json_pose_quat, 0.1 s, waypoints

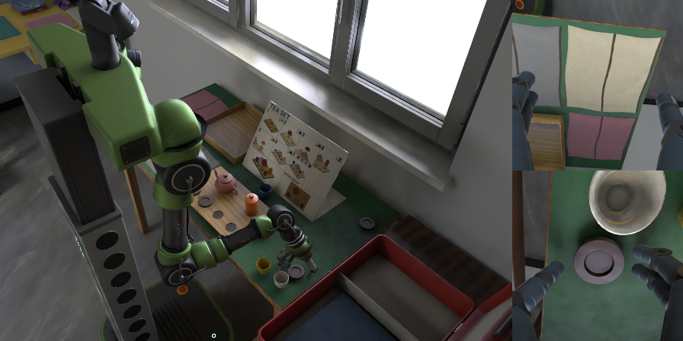R 391 -333 28, 0 0 -100, -41 91 0, 75, tips 0 -46 145, 12 46 147, -12 45 146. L 267 621 224, 0 0 -100, -9 100 0, 126, tips 0 75 145, 12 -74 147, -12 -74 147. Base. Camera -243 -979 1338, 42 59 -69, 81 -58 0
{"right": {"position": [0.391, -0.333, 0.028], "rotation": [0.001, -0.209, 0.978, 0.002], "gripper": 0.075, "thumb": [0.000, -0.046, 0.145], "index": [0.012, 0.046, 0.147], "middle": [-0.012, 0.045, 0.146]}, "left": {"position": [0.267, 0.621, 0.224], "rotation": [0.000, 0.043, -0.999, 0.001], "gripper": 0.126, "thumb": [0.000, 0.075, 0.145], "index": [0.012, -0.074, 0.147], "middle": [-0.012, -0.074, 0.147]}, "base": [0.000, 0.000, 0.000]}

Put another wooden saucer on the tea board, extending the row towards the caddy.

{"right": {"position": [0.391, -0.333, 0.022], "rotation": [0.002, -0.209, 0.978, 0.001]}, "left": {"position": [0.268, 0.621, 0.224]}}
